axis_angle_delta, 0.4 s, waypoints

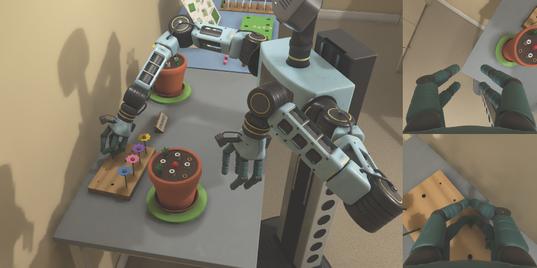R 613 -237 68, 55 14 -82, 25 -97 0, 0, tips 19 -6 130, 19 7 130, -19 13 132, -19 -11 132. L 361 272 330, 26 0 -97, -1 -100 0, 35, tips 19 26 131, 19 -26 131, -19 -26 131, -19 26 131. Base. Camera 686 914 1038, -27 -73 -63, -94 34 0

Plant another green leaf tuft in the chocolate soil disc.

right position: -0.5 0.9 10.3; rotation: 0.60 -0.23 -0.77 0.3; thumb: 0.0 0.1 0.0; index: 0.0 -0.3 -0.2; middle: 0.0 -0.7 -0.3; ring: 0.0 0.7 -0.3
left position: 0.0 0.0 0.0; gripper: 3.6; thumb: 0.0 0.0 0.0; index: 0.0 0.0 0.0; middle: 0.0 0.0 0.0; ring: 0.0 0.0 0.0
base: 0.0 0.0 0.0
